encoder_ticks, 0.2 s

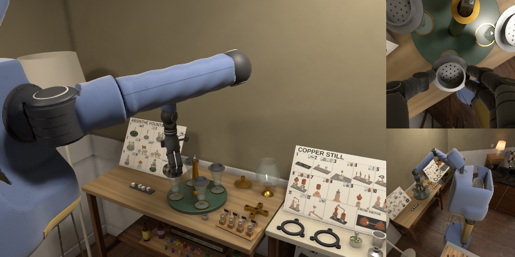R joints 98 42 -117 109 -69 -1 -63, 702 -242 174, -1 0 -100, -78 -63 1, 56, tips 0 -39 176, 15 39 178, -15 39 178. Torso joints 904. Base. Camera -539 -864 891, 87 36 -35, 36 -93 -6
3166,2522,720,3294,1268,2038,1336,56,0,-39,176,15,39,178,-15,39,178,904,0,0,2048

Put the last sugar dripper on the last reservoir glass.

3179,2524,722,3302,1263,2046,1342,63,0,-44,176,15,43,178,-15,44,178,903,0,0,2048
